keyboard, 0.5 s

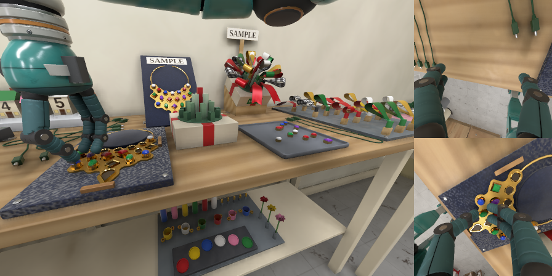R -206 108 215, -1 100 0, 12 0 99, 14, tips 0 -16 146, 12 15 147, -12 15 147. L -393 59 155, -25 97 -7, 92 26 29, 126, tips 0 75 145, 12 -74 147, -12 -74 147. Base. Head -16 23. Camera 1010, 0 38 92, 100 0 0

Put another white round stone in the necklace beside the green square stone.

R> d108 r8 w26 L> d86 f9 w29
